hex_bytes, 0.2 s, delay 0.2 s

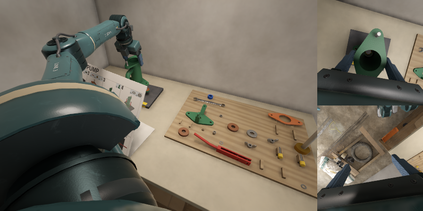R 489 187 -205, 0 100 0, -58 0 81, 110. L -126 342 754, 16 93 34, 91 0 -42, 76. Base. Head 54 40. Camera 558, 0 65 76, 100 0 0

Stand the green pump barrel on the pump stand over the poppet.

8008008008008008000007E28068368037FA7F16B5800800800800800
